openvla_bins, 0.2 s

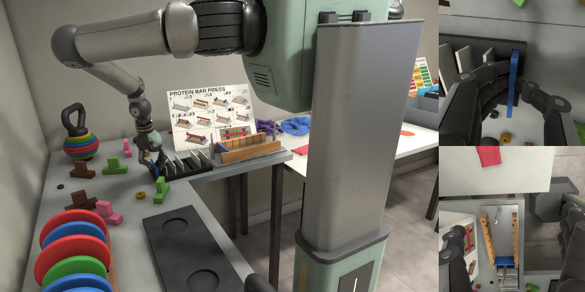R 332 -231 1233, 4 92 40, 45 34 -83, 126, tips 0 -75 145, 23 74 147, 0 74 147, -23 74 147. L -246 75 1102, 12 88 46, -90 29 -33, 2, tips 0 11 144, 23 -9 146, 0 -9 146, -23 -9 146. Base. Camera 548, -4 -92 -39

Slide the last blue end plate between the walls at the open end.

128 128 128 128 128 128 255 128 128 128 128 128 128 128 128 128 128 128 128 128 128 128 128 128 128 0 128 128 128 128 128 128 128 129 127 128 128 128 128 128 128
